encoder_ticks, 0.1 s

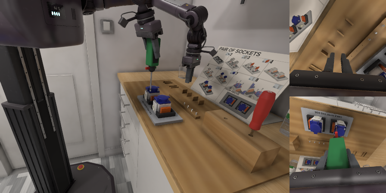R joints 112 5 -98 103 -68 3 145, 425 120 238, 24 24 -94, -71 71 0, 42. L joints 103 29 -125 68 -66 20 -77, 595 257 106, 0 0 -100, -45 -89 0, 17. Torso joints 837. Base. Camera 512 -476 317, -17 90 -41, 98 21 5
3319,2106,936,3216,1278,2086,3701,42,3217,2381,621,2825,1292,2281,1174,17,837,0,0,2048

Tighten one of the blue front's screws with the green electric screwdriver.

3310,2106,927,3216,1285,2077,3704,32,3217,2380,621,2821,1291,2283,1172,17,836,0,0,2048
